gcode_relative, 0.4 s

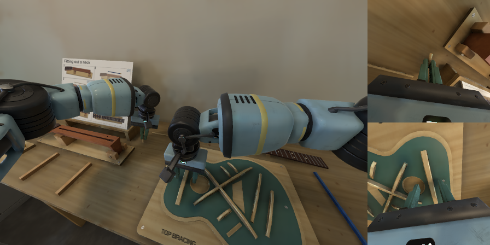R 435 47 36, 3 -1 -100, 11 99 -1, 46. L 612 277 18, -6 25 -97, -25 93 26, 6. Base. Camera 209 15 409, 81 14 -57, 17 -99 0

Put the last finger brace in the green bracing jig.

T1 G91 G1 X13.3 Y-74.5 Z13.6 A0.0 B0.0 C0.0 S59.8
T2 G91 G1 X-51.9 Y-70.9 Z31.9 A-3.2 B-0.6 C-12.8 S0.0
